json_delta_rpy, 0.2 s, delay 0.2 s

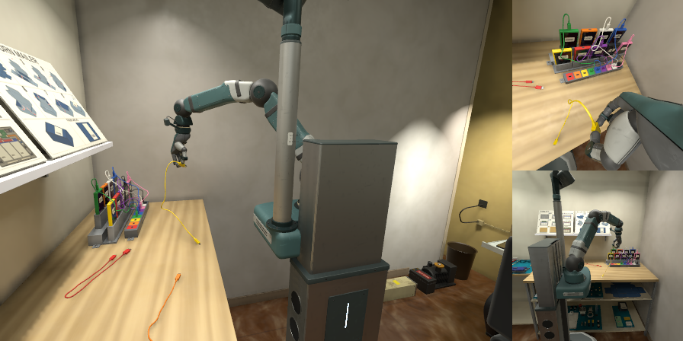R 395 431 300, -50 -23 -83, 74 39 -55, 4, tips 18 33 106, 19 60 107, 7 45 62. Base. Camera -670 444 501, 93 -29 -20, -29 -96 3

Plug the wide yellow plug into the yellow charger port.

{"arm": {"position": {"x": 23.8, "y": -1.4, "z": 23.2}, "rotation": {"roll": 2.3, "pitch": -6.7, "yaw": 9.9}, "grip": 0.00}}
